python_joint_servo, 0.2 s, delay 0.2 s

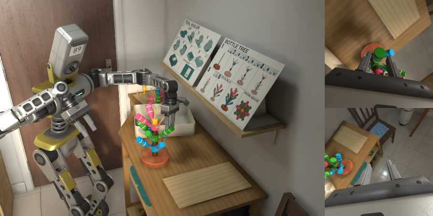R joints 129 70 -91 132 -89 90 62, 391 -250 374, 61 0 -79, -1 -100 0, 43. L joints 93 26 -80 63 -87 91 32, 580 144 237, 8 -18 -98, -11 -98 18, 43. Torso joints 396. Base. Camera 1117 -1055 1047, -38 79 -47, 90 44 1
right.servo_j([2.256, 1.221, -1.587, 2.303, -1.555, 1.575, 1.088])
right.gripper.move(0.043)
left.servo_j([1.620, 0.459, -1.398, 1.105, -1.522, 1.585, 0.557])
left.gripper.move(0.043)
torso.move(0.396)
base.move(0.000, 0.000, 0.000)

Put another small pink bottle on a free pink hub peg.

right.servo_j([2.257, 1.220, -1.587, 2.304, -1.554, 1.576, 1.089])
left.servo_j([1.695, 0.542, -1.377, 1.202, -1.507, 1.612, 0.551])
left.gripper.move(0.050)
